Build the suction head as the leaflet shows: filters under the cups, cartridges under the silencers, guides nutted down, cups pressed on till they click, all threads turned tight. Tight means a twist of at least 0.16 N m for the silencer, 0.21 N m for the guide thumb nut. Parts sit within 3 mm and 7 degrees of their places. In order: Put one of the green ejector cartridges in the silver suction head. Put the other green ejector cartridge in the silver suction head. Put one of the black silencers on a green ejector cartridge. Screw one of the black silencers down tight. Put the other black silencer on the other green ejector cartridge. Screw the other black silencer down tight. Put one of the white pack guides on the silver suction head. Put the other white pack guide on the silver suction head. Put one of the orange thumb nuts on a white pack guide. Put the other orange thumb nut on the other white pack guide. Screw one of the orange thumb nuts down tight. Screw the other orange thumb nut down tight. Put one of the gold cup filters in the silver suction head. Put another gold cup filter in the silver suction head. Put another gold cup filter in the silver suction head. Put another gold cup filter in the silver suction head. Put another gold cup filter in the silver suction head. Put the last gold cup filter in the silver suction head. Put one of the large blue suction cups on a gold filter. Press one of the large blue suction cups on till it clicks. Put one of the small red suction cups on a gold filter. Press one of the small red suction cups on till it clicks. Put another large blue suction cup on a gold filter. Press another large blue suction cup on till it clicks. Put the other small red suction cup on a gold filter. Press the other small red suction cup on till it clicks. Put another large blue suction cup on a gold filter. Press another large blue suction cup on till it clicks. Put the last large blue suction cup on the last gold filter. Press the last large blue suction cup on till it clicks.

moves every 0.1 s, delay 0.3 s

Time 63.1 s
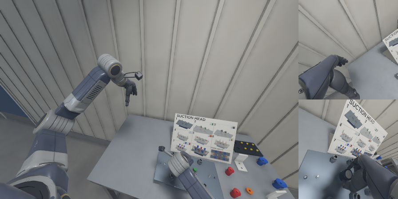C532 R546662324500600499553501585024t514520624i514573625m507545562r490542556l478542551e574637237 L474575371500600500476500403096t515512623i521394624m504394625r487393622l472396602e413569315

R501500499500452500500m499500506r500500503l500499502
R501501499500450501500m499500505r500500502l500500502
R502500498500449501500r500500502
R502500498499449500500m500500502r500500502
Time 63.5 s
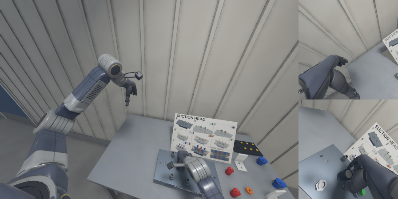C532 R546661325501600500495500600028t515517624i515575625m507544569r490541561l479540556e576637231 L474574371500600500476500403096t515512623i521394624m504394625r487393622l472396602e413569316

R501499499499449500500r500500502l500500502
R500498499500449501500
R499498500500449501500t500501500r500500502
R499499500499448501500r500499501
